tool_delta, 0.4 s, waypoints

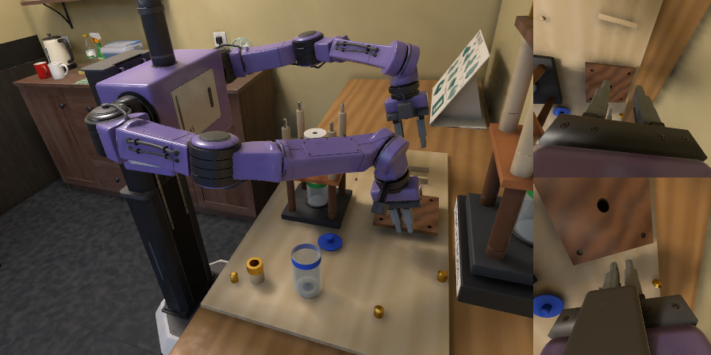R 260 557 635, 28 96 1, 88 -25 -40, 13. L 325 443 812, 18 96 -20, 91 -24 -35, 40. Base. Camera 627, -6 53 85, 99 10 0

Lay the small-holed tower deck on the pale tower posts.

R499500500500500500500 L515481606498499500500 B500500500
